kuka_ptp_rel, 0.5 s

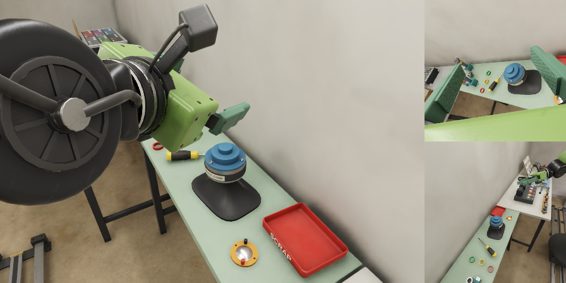R joints -12 14 132 -21 -40 -144, 763 211 389, 85 42 -30, 30 -87 -39, 104. Torso joints 578. Base. Camera 569 -60 530, 49 66 -57, 79 -61 -2

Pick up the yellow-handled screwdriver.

PTP_REL {A1 -0.01, A2 0.10, A3 -0.08, A4 0.01, A5 0.03, A6 0.00}
SET_base({forward -5.4, left -33.3, turn_left 16.14})
